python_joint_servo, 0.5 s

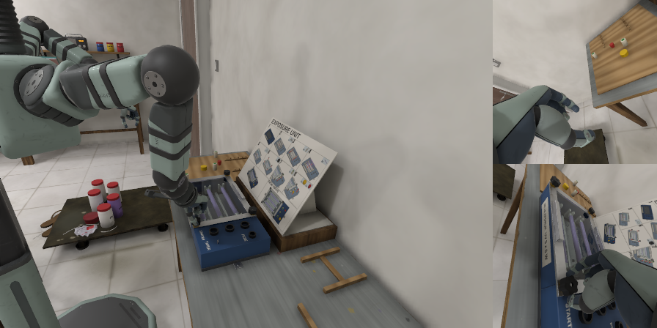R joints 141 67 -37 130 -28 21 -98, 299 -345 892, 0 1 -100, 96 27 0, 9, tips -3 25 102, 19 55 106, 5 38 53, -8 36 47. L joints 140 49 27 134 42 26 -21, 442 249 1041, 0 0 -100, -100 -1 0, 23, tips 13 -15 105, 13 -64 105, 5 -37 62, -8 -34 55. Torso joints 836. Base. Camera -109 -856 1376, 72 56 -42, 63 -78 4
right.servo_j([2.466, 1.173, -0.642, 2.275, -0.481, 0.371, -1.708])
right.gripper.move(0.009)
right.move_thumb(-0.003, 0.025, 0.102)
right.move_index(0.019, 0.055, 0.106)
right.move_middle(0.005, 0.038, 0.053)
right.move_ring(-0.008, 0.036, 0.047)
left.servo_j([2.451, 0.847, 0.472, 2.334, 0.727, 0.449, -0.373])
left.gripper.move(0.023)
left.move_thumb(0.013, -0.015, 0.105)
left.move_index(0.013, -0.064, 0.105)
left.move_middle(0.005, -0.037, 0.062)
left.move_ring(-0.008, -0.034, 0.055)
torso.move(0.836)
base.move(0.000, 0.000, 0.000)

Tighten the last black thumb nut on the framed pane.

right.servo_j([2.470, 1.166, -0.648, 2.274, -0.486, 0.379, -1.708])
right.gripper.move(0.024)
right.move_thumb(0.012, 0.015, 0.104)
right.move_index(0.013, 0.065, 0.105)
right.move_middle(0.005, 0.036, 0.060)
right.move_ring(-0.008, 0.034, 0.055)
left.servo_j([2.453, 0.849, 0.471, 2.335, 0.727, 0.449, -0.374])
left.gripper.move(0.022)
